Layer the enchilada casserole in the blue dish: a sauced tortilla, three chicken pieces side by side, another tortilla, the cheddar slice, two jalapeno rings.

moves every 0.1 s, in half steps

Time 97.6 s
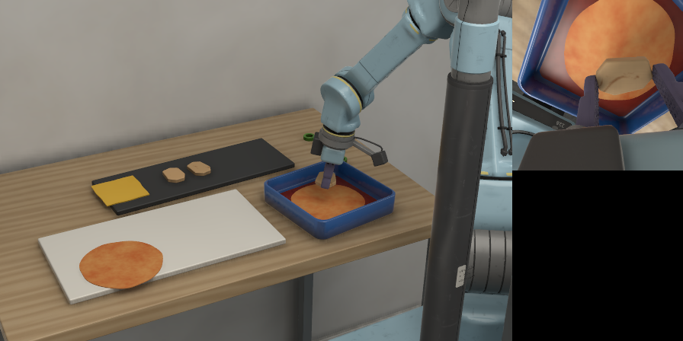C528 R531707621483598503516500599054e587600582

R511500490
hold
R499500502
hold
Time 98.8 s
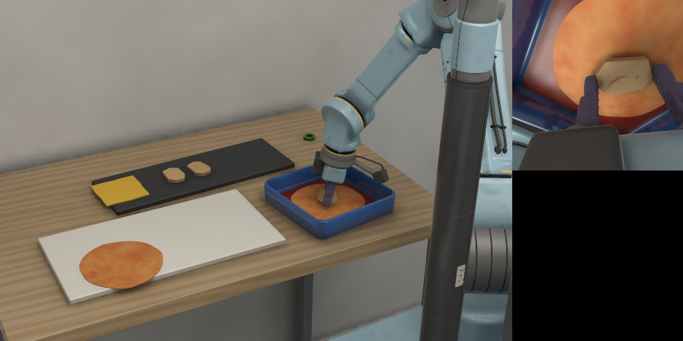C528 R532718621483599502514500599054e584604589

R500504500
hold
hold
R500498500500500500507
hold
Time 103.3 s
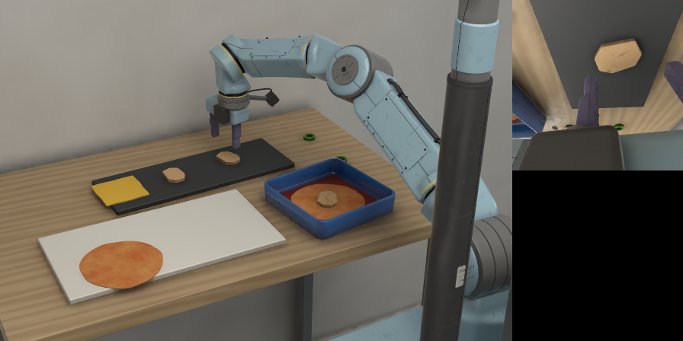C528 R486709669500600500438500578066e545646614

R502508501500496500500
R504518500500490500500
R509532501500486500500
R509542501500484500500
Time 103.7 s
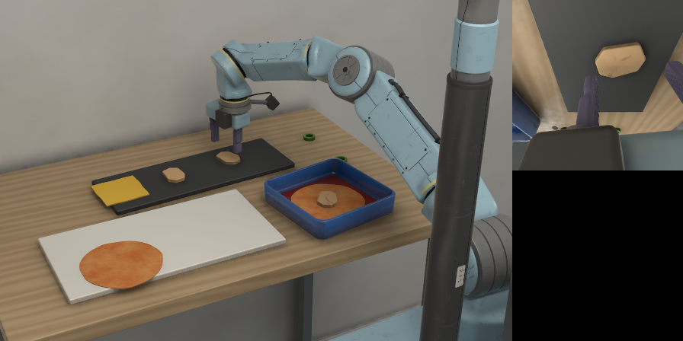C528 R487712669500600500433500574066e546646615

R506538501500488500500
R502528501
R500514500
hold
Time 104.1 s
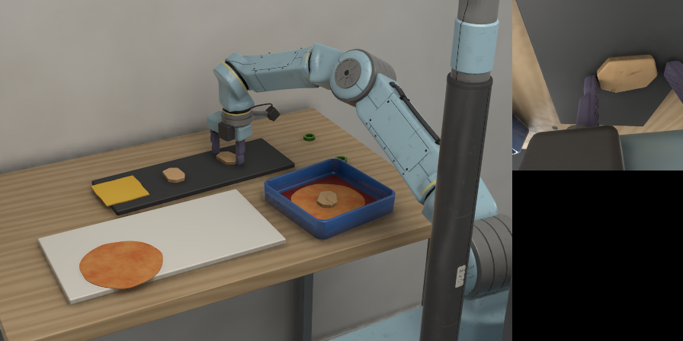C528 R487719669500600500429500571066e547649616

hold
hold
R500500500500500500486
hold
hold
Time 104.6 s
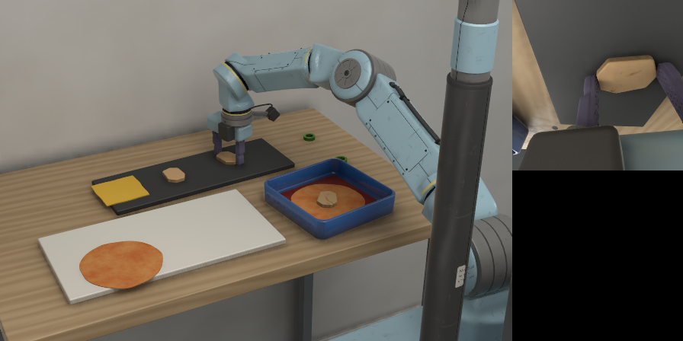C528 R487719669500600500429500571056e547649616

hold
hold
hold
R500490500500500500497
R500470500
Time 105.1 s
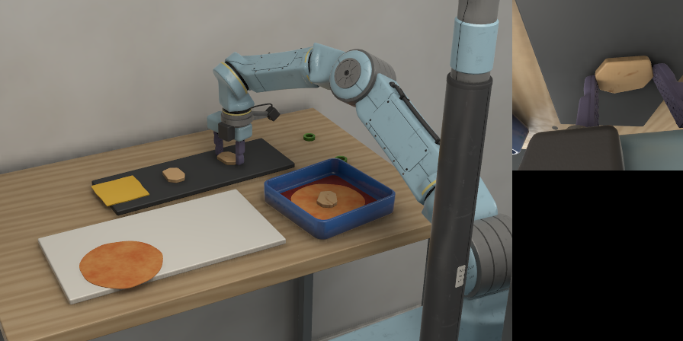C528 R487718669500600500429500571055e547648616

R503456495500502500500
R508454486500506500500
R522462469500516500500
R537476445500530500500
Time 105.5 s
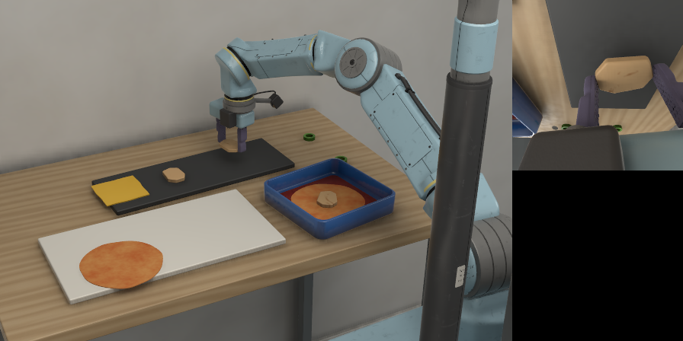C528 R489710667500600500432500573054e550640613

R547488428500540500500
R553496415500546500500e560422464
R558498407498550499500
R564500401498552499500
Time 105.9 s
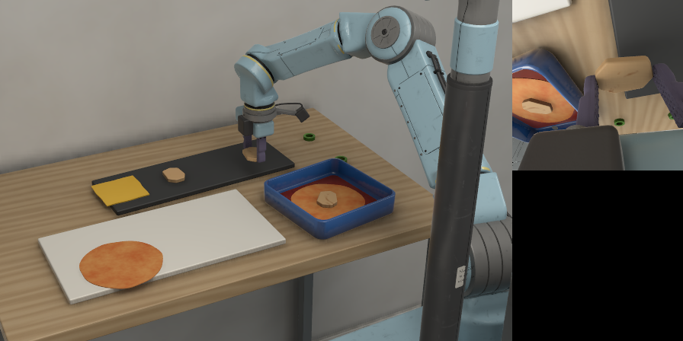C528 R499708651500600500457500590054e562623605

R567500396500556500500
R566500398500556500500
R560500403498552499500
R546502427498540499500
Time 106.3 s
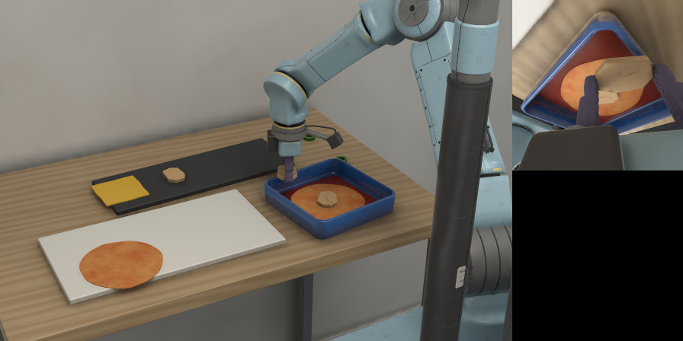C528 R515707626500600500501500600054e570607590

R530500452500526500500
R515500476500514500500
hold
R500500500498500499500
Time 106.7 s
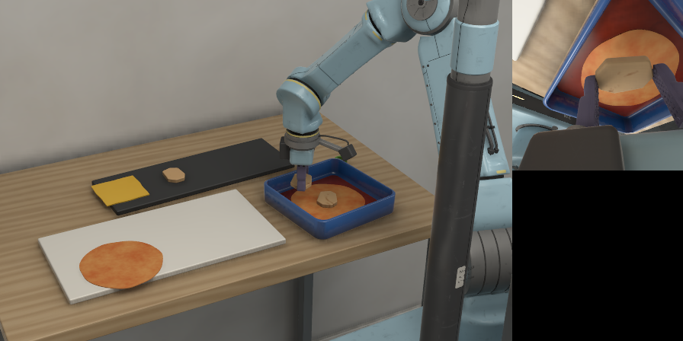C528 R519707620500600501514500599054e572603585

hold
hold
R502510504
R505522510
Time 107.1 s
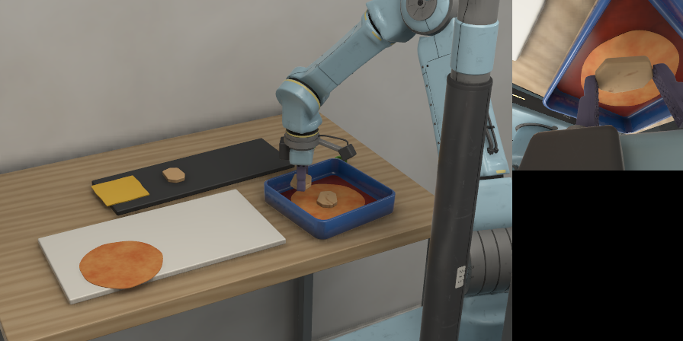C528 R519708620500600500514500599054e572604586

R509538515502498501500
R511548516503498502500
R507542511
R502528504
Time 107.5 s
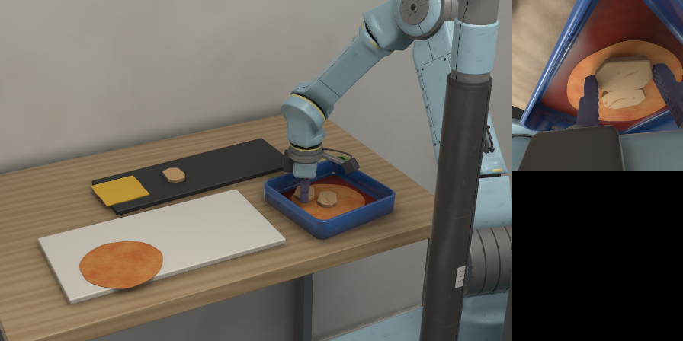C528 R521716623499600501513499599054e570608591

R500514500
hold
R502500501
hold
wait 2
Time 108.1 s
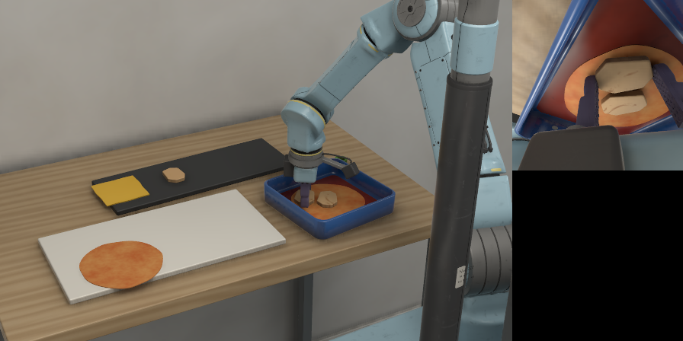C528 R521719623499600501513499599054e570608592

R500500500500500500507
hold
hold
hold
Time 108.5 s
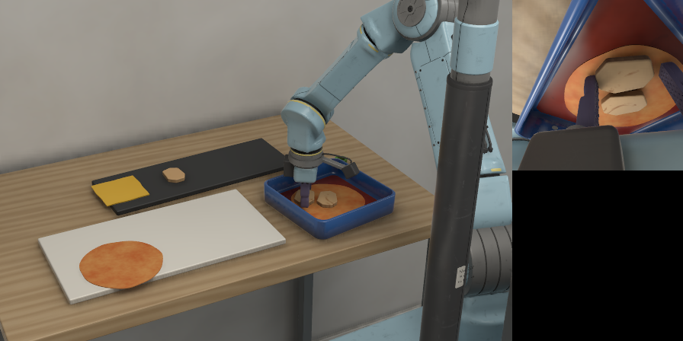C528 R521719623499600501513499599061e570608592

R500492500
R500476500
R499460502
R497450501
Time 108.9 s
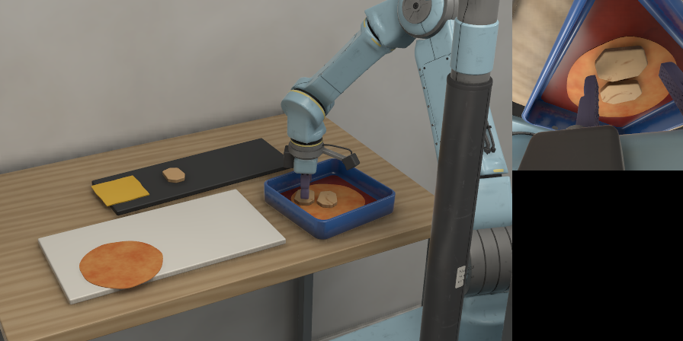C528 R521713623499600501513499599061e571606589

R480452506500494500500
R451464519500486500500e490508513
R423482530498480499500
R407494536498474499500
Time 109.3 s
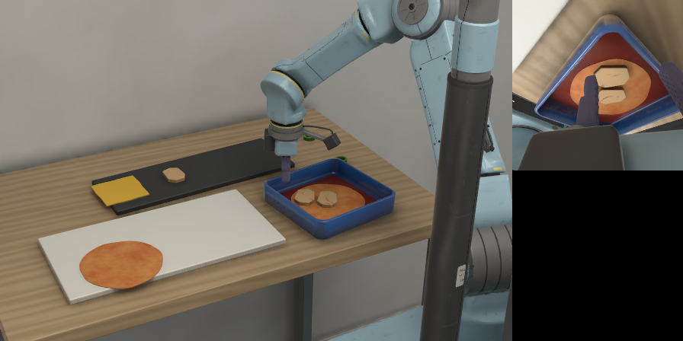C528 R509706628499600501501499600061e569608591

R396498539500470500500
R396500539500470500500
R395502540500470500500
R395502540500472500500
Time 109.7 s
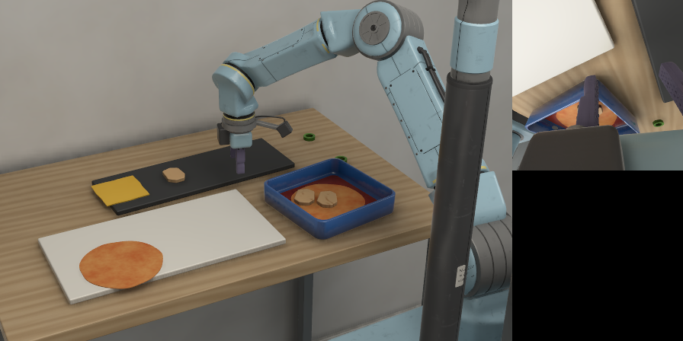C528 R486706636500600500479500598061e554620599

R400500539500472500500
R404500537500474500500
R411500534500476500500
R425502529500480500500
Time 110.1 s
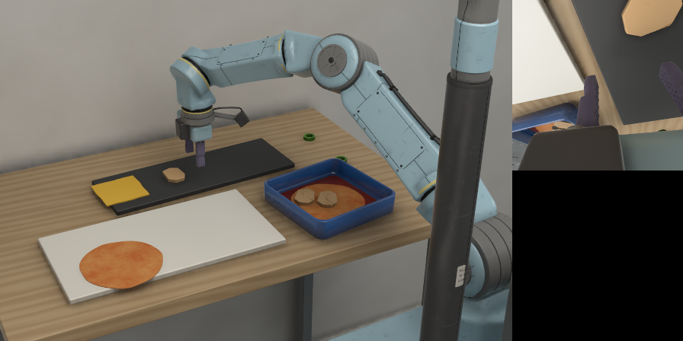C528 R468706643500600500462500593061e537636603

R435502525502482501500
R443504523501484503500
R460510515499488502500
R478512510500494500500
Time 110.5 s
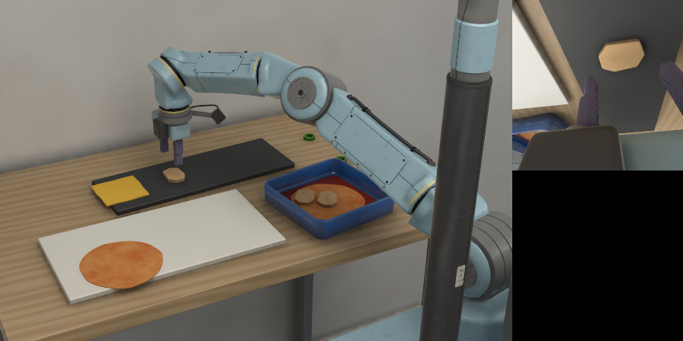C528 R456707647500600499451501587061e524650602

R490508505
hold
hold
hold
R509518501500496500505
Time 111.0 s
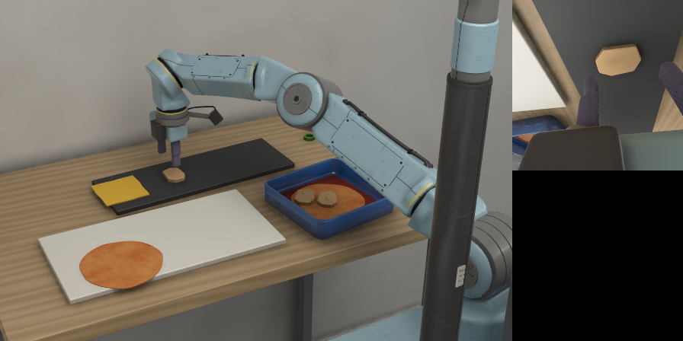C528 R455708648500600500451500587061e522653601

R517538503500492500500
R517546503
R509544501500496500500
R503528499
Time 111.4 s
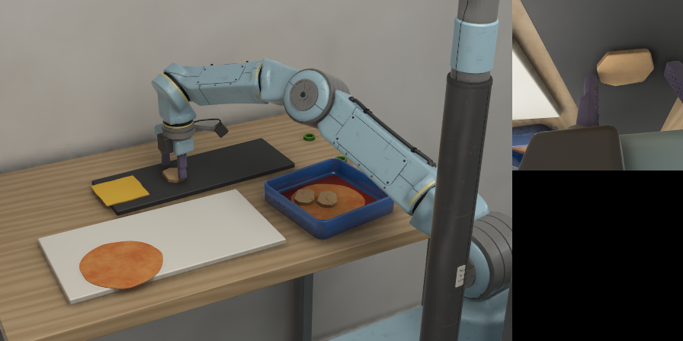C528 R458717648500600500447500585066e525653604

hold
R500500500
hold
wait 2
R500500500500500500486
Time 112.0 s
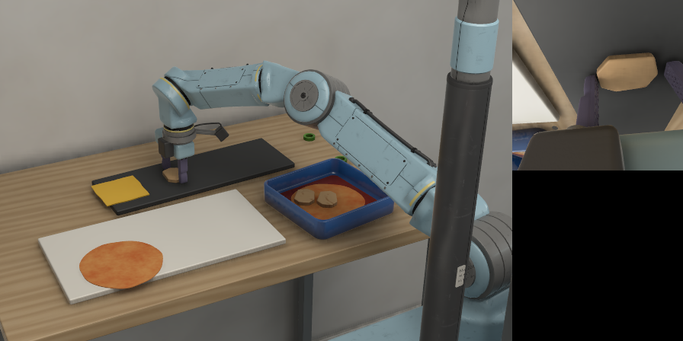C528 R458718648500600500447500585066e525653605

hold
hold
hold
hold
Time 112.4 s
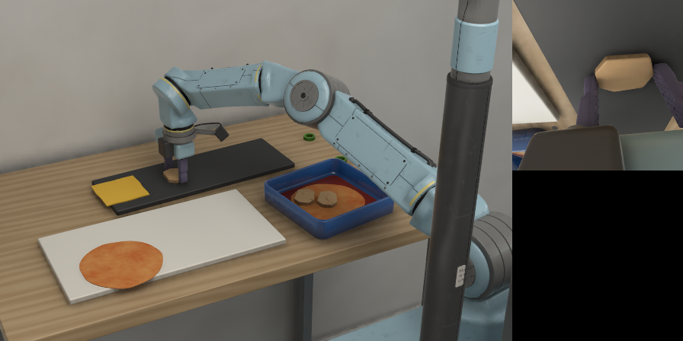C528 R458718648500600500447500585055e525653605

hold
R500492500500500500497
R500474500
R504458498500502500500
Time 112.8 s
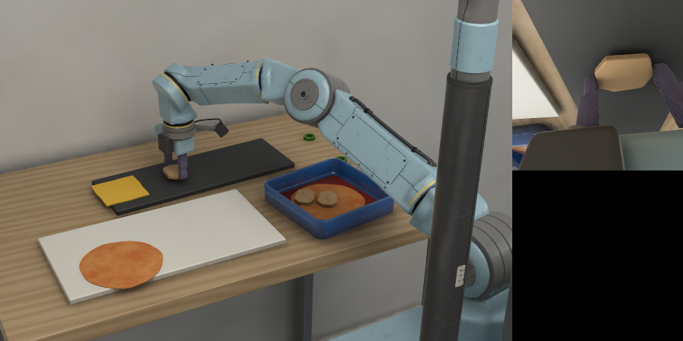C528 R458716648500600500447500585055e525652604

R512452496
R530460490500506500500
R554474482500512500500e563434509
R574486476500518500500
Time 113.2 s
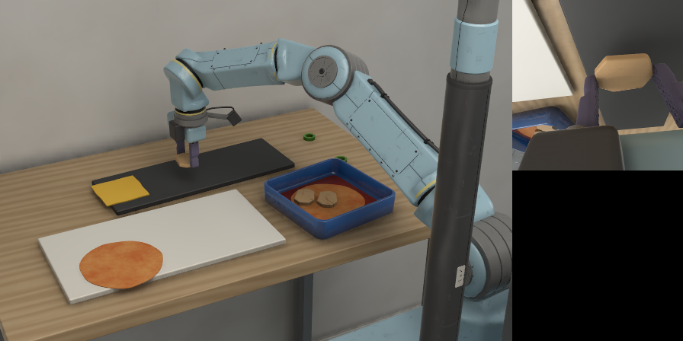C528 R466708645500600500453500588054e533642604

R586494471500520500500
R594498467500522500500
R605500464500524500500
R610500463500524500500
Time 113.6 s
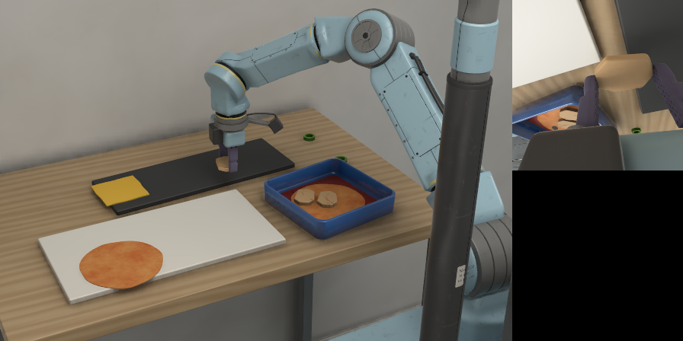C528 R485707639500600500467500594054e551625603

R609500462498524499500
R611500461498526499500
R610500463498524499500
R611500461500524500500
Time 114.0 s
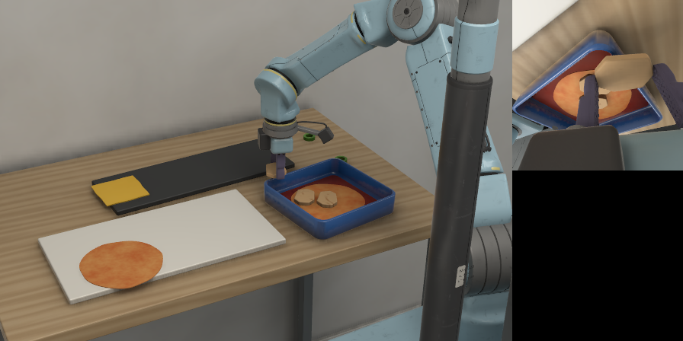C528 R509707631500600500485500599054e568611595

R609502462500524500500
R611500461498526499500
R608500463498526499500
R603500463499524497500
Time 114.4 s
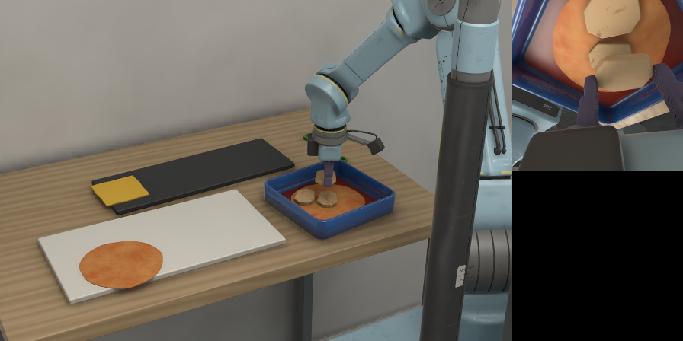C528 R533707623499600500504500600054e580602584

R584500472501518498500
R554500482500512500500e529486476
R529500492
R511500497
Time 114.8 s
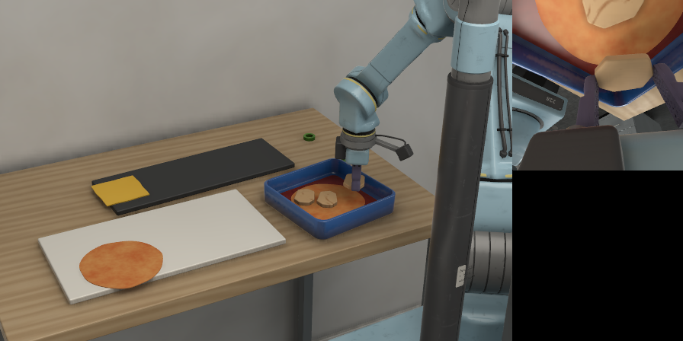C528 R546707619500600500514500599054e587598578

hold
hold
R497510501
R496522500
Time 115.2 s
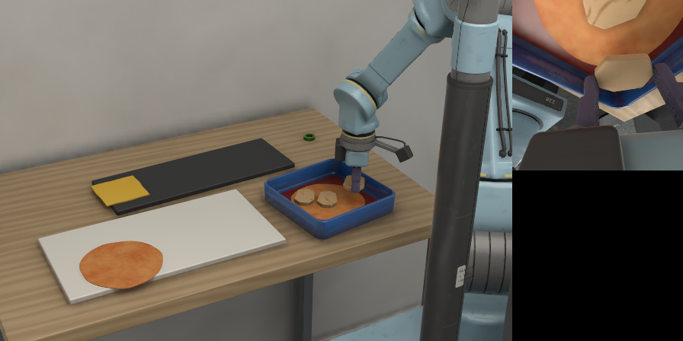C528 R546709619500600500514500599054e586598578

R494538499
R493548496503498499500
R495540497
R497528498
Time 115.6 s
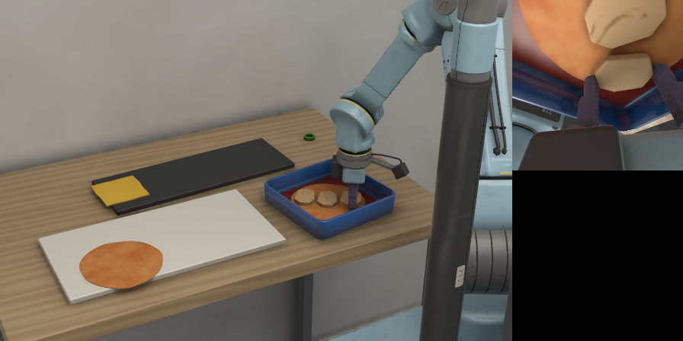C528 R545717618500600501513499599054e583601584

R500514500
hold
hold
hold
R500500500500500500507
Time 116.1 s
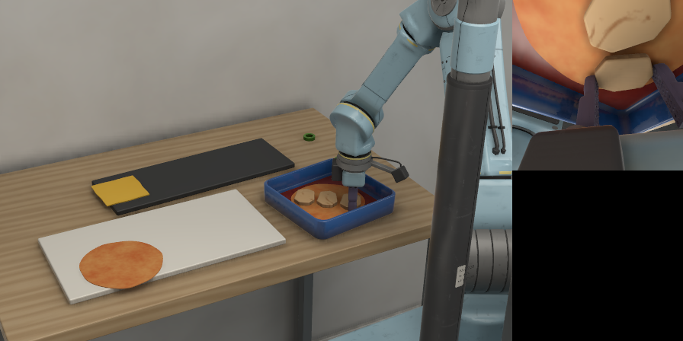C528 R545719618500600501513499599054e583602585

hold
hold
hold
R500496500
